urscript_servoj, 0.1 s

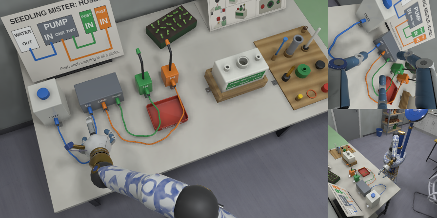R joints -24 19 4 115 92 -33 -5, 611 137 199, 77 -19 -60, 8 -92 40, 74, tips 0 -45 146, 39 22 147, -39 23 147. Torso joints 461. Base. Camera 175 170 1242, 32 -25 -91, -58 -81 2
servoj([-0.4109, 0.3296, 0.0784, 2.0043, 1.5994, -0.5791, -0.0788])
rq_move(123)
set_thumb([0.000, -0.045, 0.146])
set_index([0.039, 0.022, 0.147])
set_middle([-0.039, 0.023, 0.147])
set_torso([0.461])
set_base([0.000, 0.000, 0.0000])

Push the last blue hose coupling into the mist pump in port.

servoj([-0.4091, 0.3227, 0.0830, 2.0013, 1.6319, -0.5830, -0.1068])
rq_move(122)
set_thumb([0.000, -0.045, 0.147])
set_base([0.000, 0.000, -0.0004])
